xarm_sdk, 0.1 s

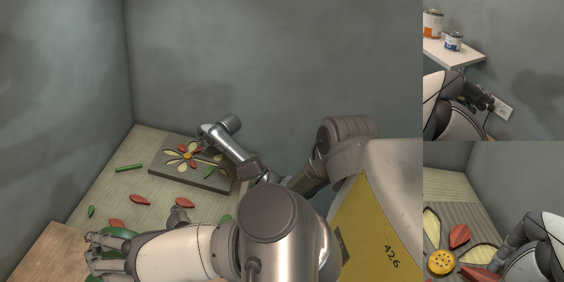R 308 -742 56, 14 4 -99, 34 -94 1, 7, tips 16 34 134, 17 65 135, 7 49 68, -11 46 60. L 512 -24 629, 34 -72 -60, -91 -42 0, 104, tips 9 10 133, 25 -112 135, 6 -113 135, -11 -113 131. Camera 475 233 1039, -15 -71 -69, -99 13 9
right.set_servo_cartesian([308.3, -741.8, 55.6, 179.7, -8.3, 20.1])
right.set_gripper_position(55)
right.move_thumb(15.8, 33.6, 133.7)
right.move_index(17.1, 64.6, 135.2)
right.move_middle(7.1, 48.5, 67.8)
right.move_ring(-10.7, 46.3, 60.0)
left.set_servo_cartesian([511.6, -24.1, 629.1, 179.6, -53.0, -64.6])
left.set_gripper_position(850)
left.move_thumb(8.8, 9.9, 133.1)
left.move_index(24.9, -112.5, 134.8)
left.move_middle(6.5, -112.5, 135.3)
left.move_ring(-11.4, -113.2, 131.3)

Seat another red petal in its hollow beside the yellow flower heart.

right.set_servo_cartesian([308.9, -741.7, 51.3, 179.5, -9.4, 20.1])
right.set_gripper_position(0)
right.move_thumb(18.7, 44.3, 130.8)
right.move_index(18.5, 55.1, 132.1)
right.move_middle(7.1, 48.0, 68.1)
right.move_ring(-10.7, 46.1, 60.2)
